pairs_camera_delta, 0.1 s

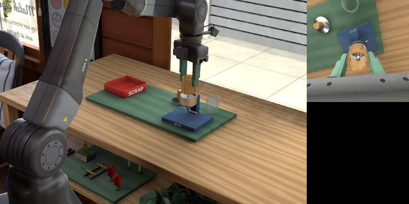R 112 -68 1593, -1 91 42, 62 33 -71, 44. Base. Camera 754, 1 -91 -41

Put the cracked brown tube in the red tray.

position x=+0 y=-5 z=-2 grip=-10 | base forward=+0 left=+0 turn_left=+0.0
